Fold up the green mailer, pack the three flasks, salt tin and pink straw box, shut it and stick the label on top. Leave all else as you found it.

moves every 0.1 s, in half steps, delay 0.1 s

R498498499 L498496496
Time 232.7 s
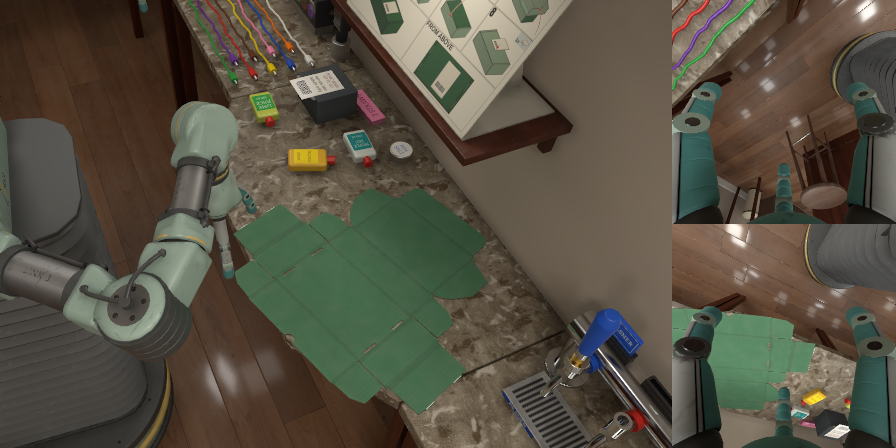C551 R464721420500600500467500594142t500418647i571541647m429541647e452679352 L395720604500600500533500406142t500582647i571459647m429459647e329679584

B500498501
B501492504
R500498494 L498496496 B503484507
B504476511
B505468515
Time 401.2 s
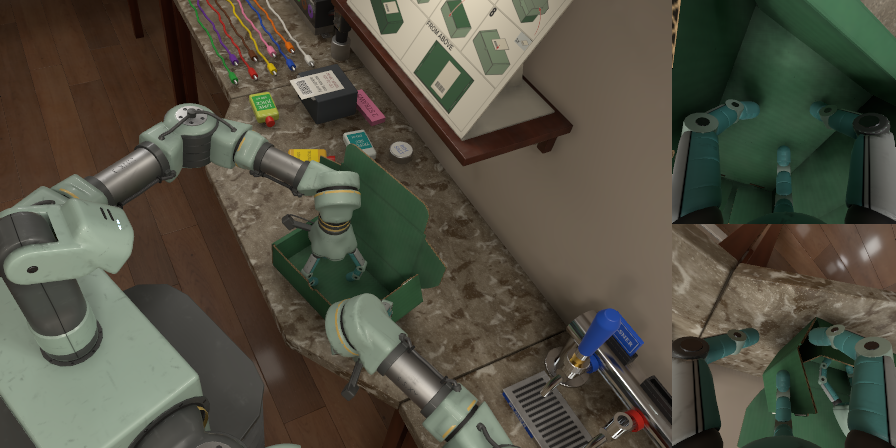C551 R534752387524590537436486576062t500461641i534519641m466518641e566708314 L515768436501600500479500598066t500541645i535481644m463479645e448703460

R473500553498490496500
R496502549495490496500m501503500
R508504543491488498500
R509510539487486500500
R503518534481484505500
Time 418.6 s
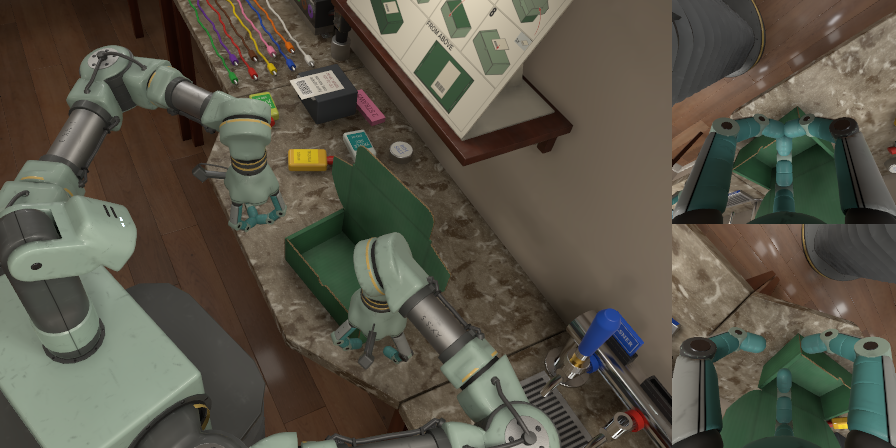C551 R532740380504600504429500570043t500470633i525515633m474515633e566694319 L478735438504600498460503592000t500508633i506496632m493496632e415685473

hold
hold
hold
hold
hold
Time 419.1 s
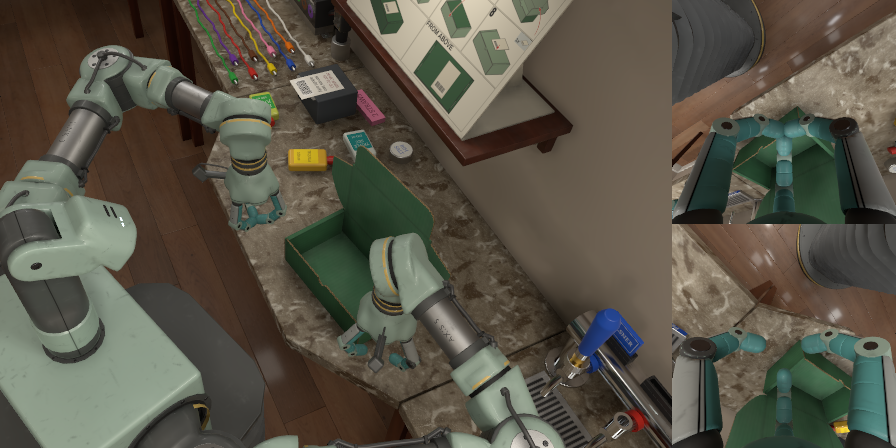C551 R534737376500600501429500571043t500470633i525515633m474515633e567693316 L478735438504600498460503592000t500508633i506496632m493496632e415684473

R497498497
R495498496
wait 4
Lt500500501i500500501m501499501
Lt500515510i512493510m490493508
Lt500539518i531482518m465479519
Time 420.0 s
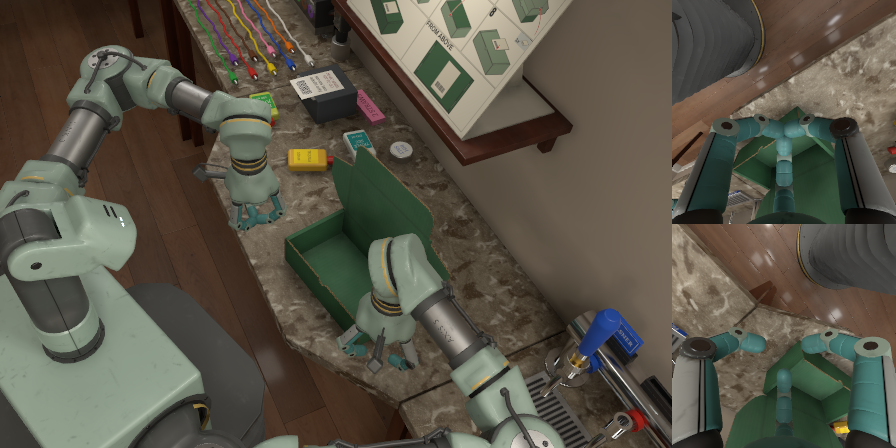C551 R533737376500600501429500571043t500470633i525515633m474515633e567693316 L478735438504600498460503592000t500508633i506496632m493496633e415684473

Lt500563514i551471517m448470515
Lt500552506i553469506m451472507
Lt500536497i539478497m465480497
Lt500518495m481489495
hold
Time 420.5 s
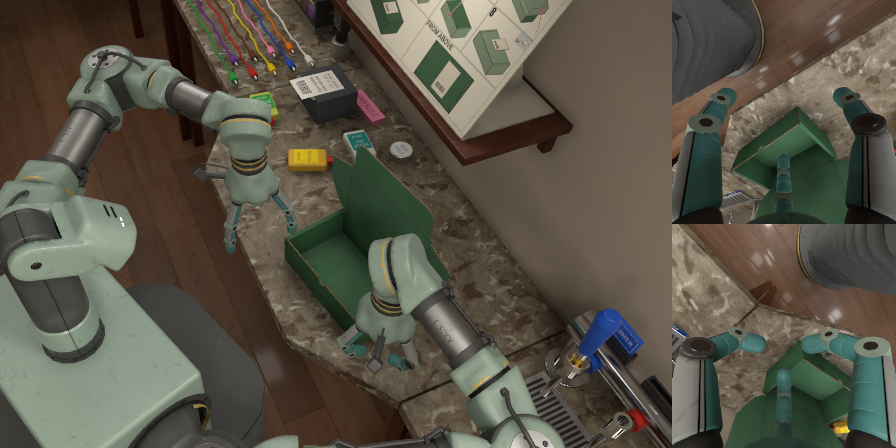C551 R533737376500600501429500571043t500470633i525515633m474515633e567693316 L478735438504600498460503592130t500573650i564463650m438464650e415684473

Li502499498m496498498
Rt500499501i502501501m499501501
Rt500489509i511506509m490505509 Lt500501500
Rt500471515i526515515m474515515 Lt500499500
Rt500458512i534520513m465520513
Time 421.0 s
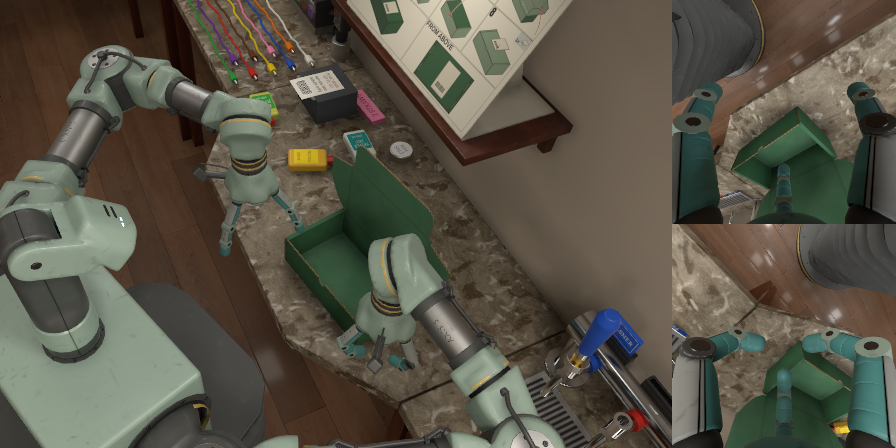C551 R533737376500600501429500571049t500467636i528516635m472516635e567693316 L478735438504600498460503592142t500583646i571459647m429459646e415684473

Rt500460505i531518506m468518506
Rt500475499i522513500m477513499
Ri513507498
hold
hold
